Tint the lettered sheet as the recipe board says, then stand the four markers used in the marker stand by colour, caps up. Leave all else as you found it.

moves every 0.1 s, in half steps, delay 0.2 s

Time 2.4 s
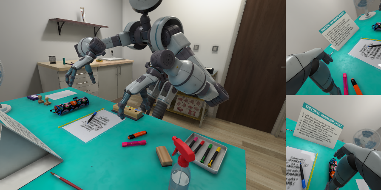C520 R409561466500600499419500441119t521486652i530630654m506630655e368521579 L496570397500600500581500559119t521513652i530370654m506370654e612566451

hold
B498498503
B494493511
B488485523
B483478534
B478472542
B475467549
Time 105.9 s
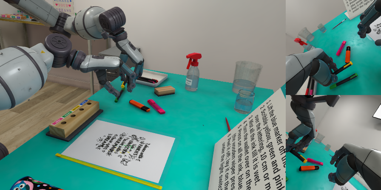C525 R488582431549587505587450505030t521532653i534583654m509583654e372568330 L487594483482598508403481516008t522457654i535429655m508427654e393550569

R504502436499500490500e465494456 L508542503489522481500
R502500459499500493500 L507540505493516485500
R500502479 L503536503497510490500
R502500490 L503528500
L502520499502502496500
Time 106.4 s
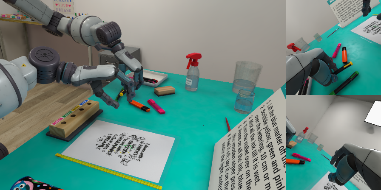C525 R488582414557582504582443506030t521532653i534583654m509583654e363566319 L490605484498600500406498535008t522457654i535429655m508427654e383550573

L500514500
hold
hold
L500504500
hold
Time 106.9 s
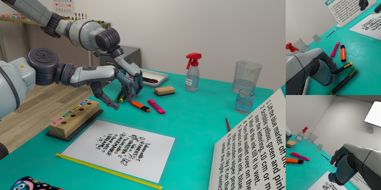C525 R488582413557582504582443506030t521532653i534583654m509583654e363566319 L490609484501600501407501536008t522457654i535429655m508428654e382552573

hold
Lt501492498i499505499m500503499
Lt500501500i500501500m500501500
Li500499500m500499500
hold
Lt500500499i500498500m500498500
Lt500501500i500498500
Lt500505500i500494500m500495500
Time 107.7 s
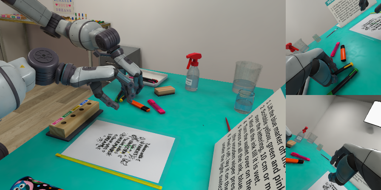C525 R488582413557582504582443506030t521532653i534583654m509583654e363566319 L490609484501600501407501536011t521459654i535428655m509426654e382552573

Lt500508500i500488499m500491500
Lt500509500i500488499
Lt500508499i499492499m500497500
Lt500506500i499500500
Li499503500
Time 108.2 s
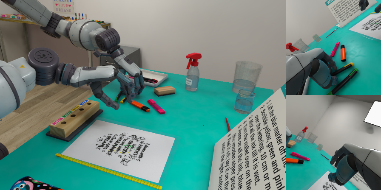C525 R488582413557582504582443506030t521532653i534583654m509583654e363566319 L490609484501600501407500536028t521465653i535416654m509417654e382552573

Lt500501500i500499500
Lt501492499i499500500m500502499
Lt501486497i499502499m500505498
Lt501484497i499505499m500506498
hold
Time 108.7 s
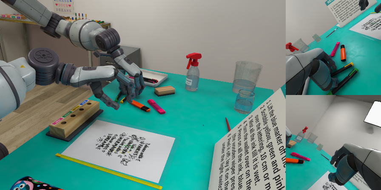C525 R488582413557582504582443506030t521532653i534583654m509583654e363566319 L490609484501600501407500536027t522465652i533416654m509419653e382552573

L500500500t500494499i500504500m500503500
hold
Lt500501500i500501500
Lt500502501m500501500
Lt500504502i501499501m500500501
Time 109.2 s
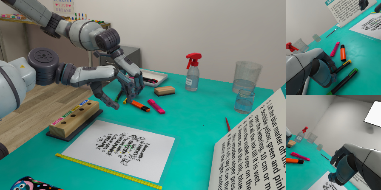C525 R488582413557582504582443506030t521532653i534583654m509583654e363566319 L490609484501600501407500536009t522453650i533421653m509425653e382552573

Lt499504502m500499501
Lt499507501m500496501
L500498500t499508501m500496501
L500492500t500508501i500497500m500495501
L500478500
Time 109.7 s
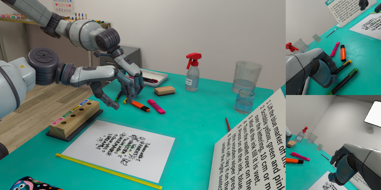C525 R488582413557582504582443506030t521532653i534583654m509583654e363566319 L490609484501600501407500536017t522459652i534421654m509422654e382552573

L500458500i500499500
L500446500
L500448500498500501500e515470514
L500464500
L500482500
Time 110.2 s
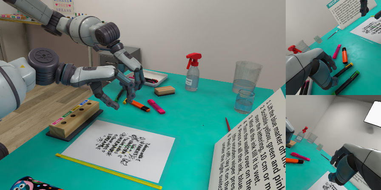C525 R488582413557582504582443506030t521532653i534583654m509583654e363566319 L490600484501600501407501536026t522465653i534419654m509419655e384547575

hold
hold
hold
L501494504500496500500t500497500i500503500m500503500
L502488509500492500500t500495500i500504500m500505500
L501480517500484500500i500504500
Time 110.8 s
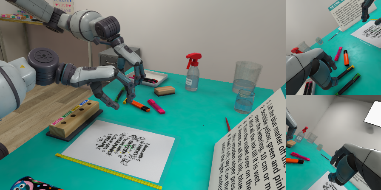C525 R488582413557582504582443506030t521532653i534583654m509583654e363566319 L490596484500600500407500536026t522465653i534419654m509419655e385545576

L501474526500476500500i500501500m500501500
L500474534500470500500t500491498i499504499m500504498
L501478538500466500500t500499500i500501500m500501500
L501488541500464500500t500495499i500503500m500504499
L501494541502462499500t500504501i500499501m500499501
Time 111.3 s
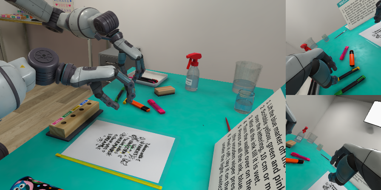C525 R488582413557582504582443506030t521532653i534583654m509583654e363566319 L490591490500600500401500517012t522457652i533424654m509425654e383546576

L502500543503462500500
L503502540503462500500i500499500
L504500541502462499500
L501500541502462499500
L501500541501464502500
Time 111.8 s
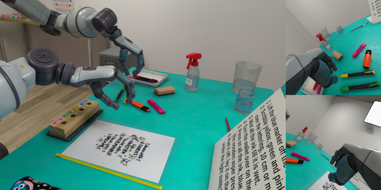C525 R488582413557582504582443506030t521532653i534583654m509583654e363566319 L491590501500600500402500483015t522460653i533424655m509424654e380551574

L502500543501464502500
L504500541502462499500
L501502541502462499500
L501500541503462500500
L501500541501462502500e511512485
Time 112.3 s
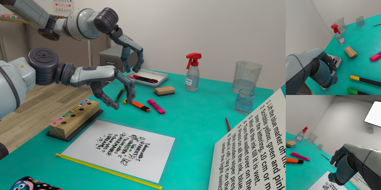C525 R488582413557582504582443506030t521532653i534583654m509583654e363566319 L492590512501600499413500451016t522460653i533424654m509424654e379557570

L503500540501462502500
L504502541501462502500
L504510541503462500500
L503516540502464499500
L501522536500468500500
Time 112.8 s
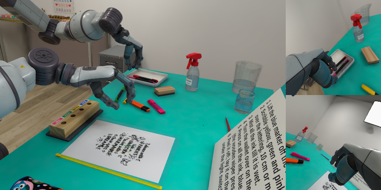C525 R488582413557582504582443506030t521532653i534583654m509583654e363566319 L492590523500600499435499424016t522460653i533424654m509424654e381561565

L500524531501474502500
L500520521503480500500
L500514513503488500500
L501508504
L501502502500498500500
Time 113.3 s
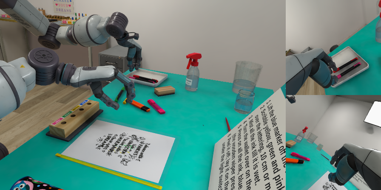C525 R489582413557582504582443506030t521532653i534583654m509583654e363566319 L493595531500600500456500410016t522460653i533424654m509424654e382565561

hold
hold
L510508497
L523516493e518498493
L536528490500502500500
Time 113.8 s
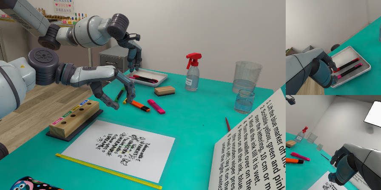C525 R488582413557582504582443506030t521532653i534583654m509583654e363566319 L493596532500600500457500410016t522460653i533424654m509424654e382565560

L542534488
L533538490
L520532496
L508526501
L504522505
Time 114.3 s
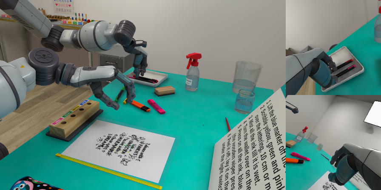C525 R489582413557582504582443506030t521532653i534583654m509583654e363566319 L502604529500600500456500410016t522460653i533424654m509424654e388567556

L504516507
L504512507
L501510504m501499500
L500510503
L501510502
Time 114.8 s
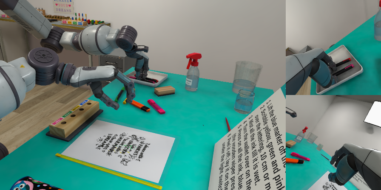C525 R488582413557582504582443506030t521532653i534583654m509583654e363566319 L503608530500600500456500410015t522460653i533424654m509425654e387568555

Lm500497501
hold
Li500499500m500496502
Lt500499500i500501500m500498501
R501500502 Lt500496500i500504500m500502501
L501508502m500503501
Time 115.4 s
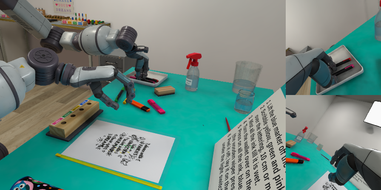C525 R488582413557582504582443506030t521532653i534583654m509583654e363566319 L503608530501600501456501410015t522460653i533424654m509426653e387568555

Lt500496500i500504500m500503501
L500508500t499501500i500504500m500498500
Li500505500
Lt500497499i500500499m500501500
Lt501492498i500500499m500503500
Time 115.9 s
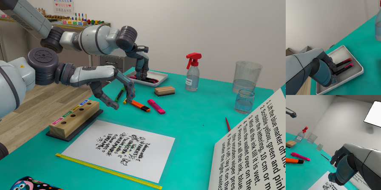C525 R488582413557582504582443506030t521532653i534583654m509583654e363566319 L503608531501600501456501410010t521459653i534430655m509428653e387568555

Lt501488497i499501499m500505499
Li499504499
hold
hold
L500506500
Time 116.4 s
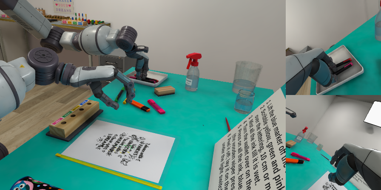C525 R488582413557582504582443506030t521532653i534583654m509583654e363566319 L503608531501600501456501410007t522456653i533429655m509430653e387568555

hold
L502504499
L502502499
L500496500
R501500504 L499486498
R500500513 L499474496498502501500
R498500531 L498454491498506501500e509482513
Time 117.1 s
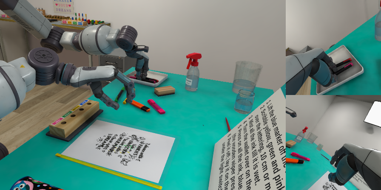C525 R489582414557582504582443506030t521532653i534583654m509583654e364566319 L503607531500600500456500410007t522456653i533429655m509429654e387567555

R494500552 L494438487497510503500e510478518
R494500576 L492428478495514504500e511476519
R492502596 L488430471494520505500
R492500604e532524581 L487444461492526506500
R492500604e533520582 L484462453491530508500
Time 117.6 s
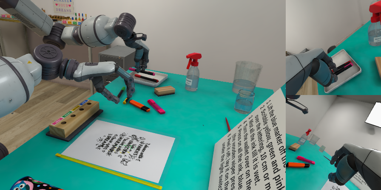C525 R488582429557582504582443506030t521532653i534583654m509583654e369571331 L501591526498600497447497416007t522456653i533429655m509429654e390562559

R493500593e530514575 L481480447491534508500
R494500579e520512564 L482490445491536508500
R496498554e515508545 L480494443491536511500
R497500534e508504528 L480494443491536511500
R499500514e503502513 L482496442491538511500
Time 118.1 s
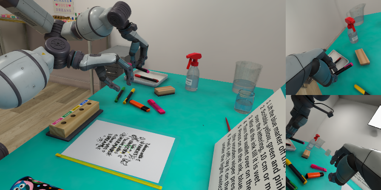C525 R486582451557582504582443506030t521532653i534583654m509583654e375574349 L496585512489599492424487436007t522456653i533429655m509429654e390560562

Re501500504 L482496442492538512500
L481496440493536511500
L482494442493536511500
L481496440495536512500
L482496442495536512500
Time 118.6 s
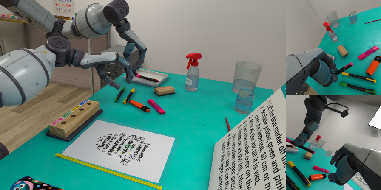C525 R486582453557582504582443506030t521532653i534583654m509583654e376575350 L490584497477597493409476465007t522456653i533429655m509429654e393559561

L484496448495532512500
L486496456495528510500
L491498468497520508500
L494498481498512504500
L498500491
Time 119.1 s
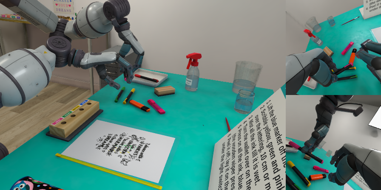C525 R486582453557582504582443506030t521532653i534583654m509583654e376575350 L485582484467594498406467492007t522456653i533429655m509429654e399558558

hold
L500500500498500501500
hold
hold
R500500503500500503500t500501500m500499500
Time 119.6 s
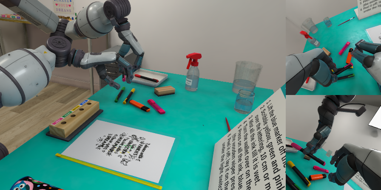C525 R486582453557582504582443506030t521532653i534583654m509583654e376575350 L485582483466594498406466494007t522456653i533429655m509429654e399558557

R501500507499502508500m499500500
R505500515499502517500t501503500i500499500m500499500
R504500520498500523500t500501500
R504498526498500523500t500503500i500497500m500497500e533482530
R500500531500500518500i500499500m500499500e530484532
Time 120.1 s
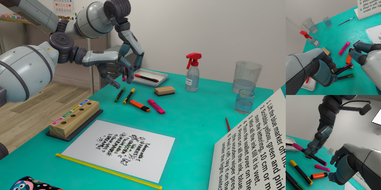C525 R486582456548588503588452506028t521535653i534582654m509582654e379573354 L485582483466594498406466494007t522456653i533429655m509429654e399558557

R500500534499500511500t500500501
R497500534t500499500
R497498534t500503499i500498500m500498500
R499500530t500501499i500499500m500499500
R498500523t500502500i500501500
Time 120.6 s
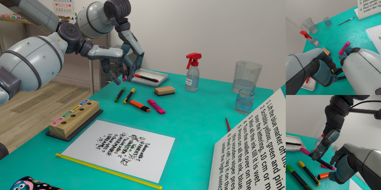C525 R485583464540592503592460506025t521536653i534581654m509581654e384571362 L485582483466594498406466494007t522456653i533429655m509429654e399558557

R499500514t500504500i499499500m500499500 Lt500492498i499505498
Rt501508499i499497500m500497499
Rt501508498i499496499
R500500500t500496500i501500500m500501500
Rt499492501m500502501
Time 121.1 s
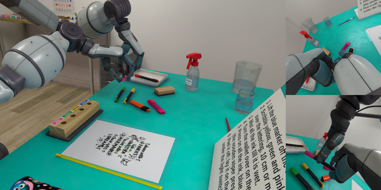C525 R485583468540592503592460506014t522543652i533578654m509578653e385571365 L485582483466594498406466494007t522457653i533429654m509429654e399558557

Rt499494502i501501501m500500501
R500500500501500502500t500497501i500497501m500496501
R500500500500500503500i500496500m500495500
Ri500494500m500495500
Ri500494500m500494500
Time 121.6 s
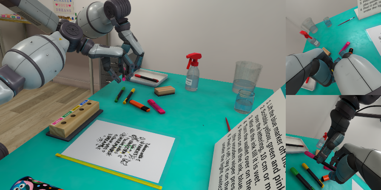C525 R485583468539592503592461506019t521536653i534576655m509575655e385571366 L485582483466594498406466494007t522457653i533429654m509429654e399558557

Ri500494500m500495500
Ri500493500m500494500
Ri500500499m500494500
Rt500502500i499498499m500499500 Lt502491497i500502499
Rt500506499i499497499m500500499
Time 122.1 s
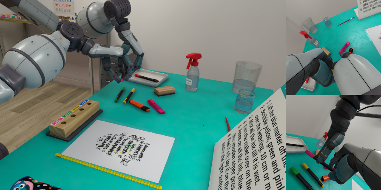C525 R485583468539592503592461506013t522535653i534570655m509568655e385571366 L485582483466594498406466494007t521457653i533431654m509429654e399558557

Rt500509498i499495499m500499498
Rt500506499i499496499
Rt500501500i500499499m500499500
Rt500498501i500501500m500500501
Rt500498500
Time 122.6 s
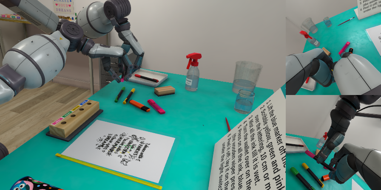C525 R485583468539592503592461506012t521537653i534570655m509569655e385571366 L485582483466594498406466494007t522456653i533430654m509429654e399558557

Rt500498500i500501500m500501500 Li499503500m499505498
Rt500498500i500501500m500501500
Rt500496500i500503500m500503500
Rt500495500i500507500m500507500 Lt501493498i500503499m500505498
Rt500498499i500507499m500509499 Lt500496499i500502499m500503499
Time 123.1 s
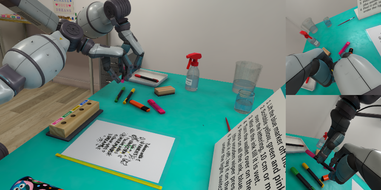C525 R485583468539592503592461506017t521534654i534572655m510571656e385571366 L485582483466594498406466494006t522456653i533430655m508429654e399558557

Rt500501500 Lt499499501
Rt500503500 Lt499506502i501498501m501497502
Rt500503500 Lt499502502i501502501m501501502
Rt500503500 Lt499499501m501503501
Lt500496500i500504500m500505500
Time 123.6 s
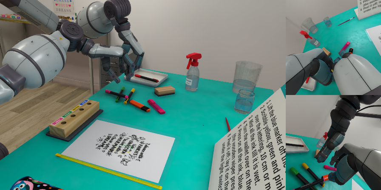C525 R485583468539592503592461506025t521534653i534579654m510580655e385571366 L485582483466594498406466494002t522454653i534431654m509431654e399558557

Lt500499500i500501500m500501500
R497500500t500501500 Lt500496499i499502499m499502499
R497500500503500500500 Lt501492497i499504498m499503498
Lt501491497i499504499m499504498
R500500500500500500500 Lt500496499i500502500m500502499
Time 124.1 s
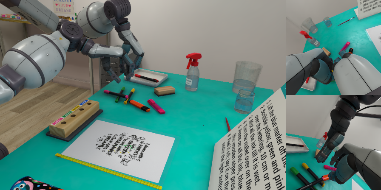C525 R485583468539592503592461506023t521536653i534579654m510580655e385571366 L485582483466594498406466494000t521449653i533436654m509435654e399558557

Lt500499500i500501500m500501500
Lt500499500
R500500494t500497500i500504501m500504500 Lt501500500i500499500m500499500
R501500483 Lt500505500i500494500m500494500
R503500463 Lt500510500i501488501m500489500
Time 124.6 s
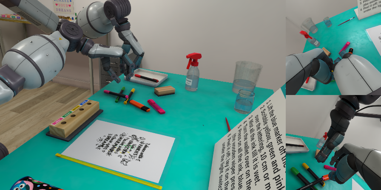C525 R485583468539592503592461506024t521536653i534580654m510580655e385572365 L485582483466594498406466494000t521449653i534436654m509436654e399558557

R503502442 Lt500511500i500489500m500489500
R505502420500500497500e480498430
R506500403502500493500e471496414 Lm500497501
R507500394501500489500e463498408
R506502393500500487500e455500410
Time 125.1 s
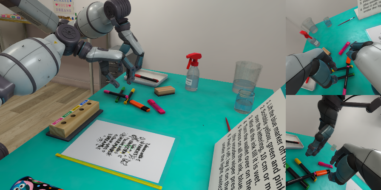C525 R486583451541591504591459505030t521533653i534583655m510584655e380571351 L485582483466594498406466494017t522461653i534424654m509423654e399558557

R507502394500500484500e450498411 L496502501500496497500
R507500394501500483500e446494415 L490504503500490494500
R503502402501500486500e446494425 L481510506499482493500
R504502415500500487500e452494438 L474512506498474488500
R502500438499500490500e465496456 L468518509498468486500
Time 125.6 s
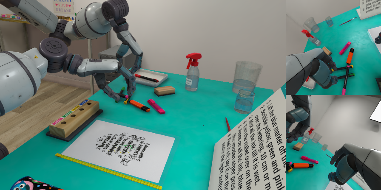C525 R488582423553585504585447505030t521533653i534583655m510584655e367570329 L483583484469595495406469487018t522461653i534423654m509423655e396560558

R502500459500500494500e478498471 L467520510500466484500
R503500479500500497500e488498486 L467518510500466484500
Re496500495 L467520507501466483500
L467520507501466483500
L464522507503466485500
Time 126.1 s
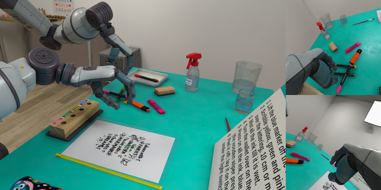C525 R489582413557582504582443505030t521533653i534583655m510584655e361570322 L475588486486598487411482459018t522461653i534423654m509423655e382566560

L464522507504464483500
L465526506505464485500
L468528506505468488500
L473526505507472489500
R500500500 L479522503505478490500
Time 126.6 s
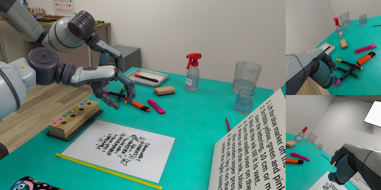C525 R489582413557582504582443505030t521533653i534583655m510584655e362570322 L467594488504599487426495433018t522461653i534423654m509423655e369574556

L486516502503486495500
L493510501503494497500
hold
hold
hold
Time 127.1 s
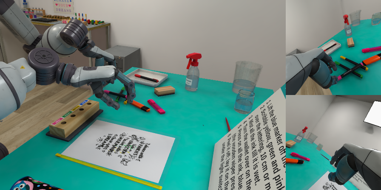C525 R489582413557582504582443505030t521533653i534583655m510584655e362570322 L464597489511599491435500424018t522461653i534423654m509423655e365578553

L502502499
L509508492
L517518483
L525530476e519510479
L526538475e516510479
L518536484e505510485
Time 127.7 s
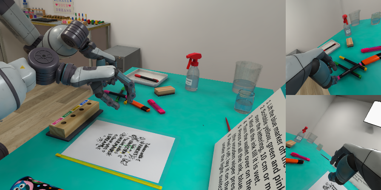C525 R489582413557582504582443505030t521533653i534583655m510584655e361570322 L467600487510599491434500425018t522461653i534423654m509423655e368579550

L506530495e494506492
L500522500e492504499
L498518501e492502499
L498516501e494502500
L500510500e497500500
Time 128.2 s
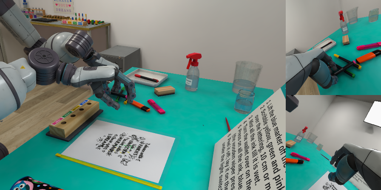C525 R489582414557582504582443505030t521533653i534583655m510584655e361570322 L470608484510599491434500425018t522461653i534423654m509423655e367581548

Le497500500
Lm501499501
hold
Lm501498501
Li500501500m500499501
Lt500496500i500504500m500503501
L500506497
